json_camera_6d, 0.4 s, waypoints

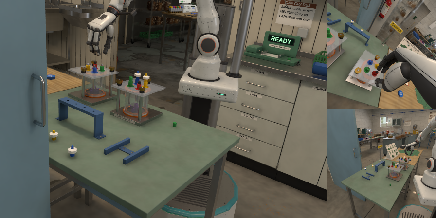R -317 -294 1659, -12 92 38, -65 22 -73, 31, tips 21 40 176, 34 92 178, 9 92 178, -14 57 94, -31 56 85. Base. Camera 611, 11 -92 -37
{"arm": {"position": [-0.317, -0.294, 1.659], "rotation": [0.750, 0.337, -0.569, -0.650, 0.215, -0.729], "gripper": 0.031, "thumb": [0.021, 0.040, 0.176], "index": [0.034, 0.092, 0.178], "middle": [0.009, 0.092, 0.178], "ring": [-0.014, 0.057, 0.094], "little": [-0.031, 0.056, 0.085]}, "base": [0.000, 0.000, 0.000]}

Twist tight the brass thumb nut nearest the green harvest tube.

{"arm": {"position": [-0.294, -0.284, 1.645], "rotation": [0.958, 0.202, -0.203, -0.263, 0.332, -0.906], "gripper": 0.031, "thumb": [0.021, 0.040, 0.176], "index": [0.034, 0.093, 0.178], "middle": [0.009, 0.093, 0.178], "ring": [-0.014, 0.057, 0.094], "little": [-0.030, 0.056, 0.084]}, "base": [0.000, 0.000, 0.000]}
